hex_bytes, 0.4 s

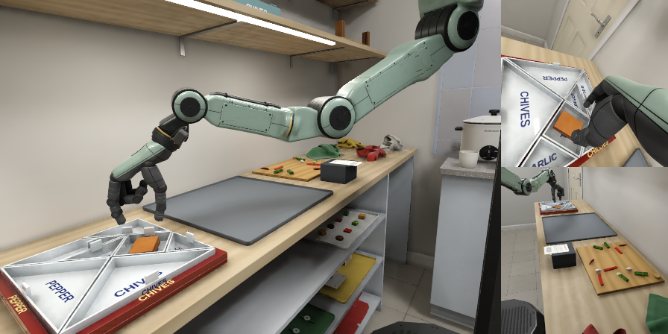R -251 229 614, 0 100 0, -99 0 -12, 38, tips 19 17 149, 19 96 151, 8 52 89, -13 49 79. Base. Camera 333, -1 21 98, 100 4 0

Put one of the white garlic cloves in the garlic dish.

8008008008008008004C77FD6D37DF80991E7DD800800800800800800800800800
